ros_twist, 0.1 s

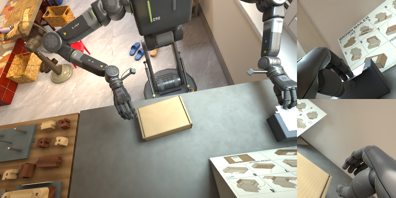R 466 -268 142, 65 14 -74, 73 16 67, 35, tips 15 22 124, 21 72 125, 4 72 125, -13 72 121, -28 74 109. L 596 395 81, 81 -10 -57, -57 7 -82, 4, tips 15 -34 125, 21 -53 126, 4 -54 127, -12 -52 122, -28 -54 109. Base. Camera 784 -145 802, -49 -5 -87, 21 96 -17

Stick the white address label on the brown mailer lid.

right_twist: {linear: {x: 0.000, y: 0.000, z: 0.000}, angular: {x: 0.00, y: 0.00, z: 0.00}}
right_gripper: {position: 0.036}
right_thumb: {thumb_x: 0.000, thumb_y: 0.000, thumb_z: 0.000}
right_index: {index_x: 0.000, index_y: 0.000, index_z: 0.000}
right_middle: {middle_x: 0.000, middle_y: 0.000, middle_z: 0.000}
right_ring: {ring_x: 0.000, ring_y: 0.000, ring_z: 0.000}
right_little: {little_x: 0.000, little_y: 0.000, little_z: 0.000}
left_twist: {linear: {x: 0.000, y: 0.000, z: 0.000}, angular: {x: 0.00, y: 0.00, z: 0.00}}
left_gripper: {position: 0.000}
left_thumb: {thumb_x: 0.003, thumb_y: -0.007, thumb_z: -0.012}
left_index: {index_x: 0.000, index_y: 0.000, index_z: 0.000}
left_middle: {middle_x: -0.001, middle_y: 0.022, middle_z: -0.002}
left_ring: {ring_x: 0.000, ring_y: 0.021, ring_z: 0.000}
left_little: {little_x: -0.001, little_y: 0.024, little_z: 0.000}
cmd_vel: {linear: {x: 0.000, y: 0.000}, angular: {z: 0.00}}
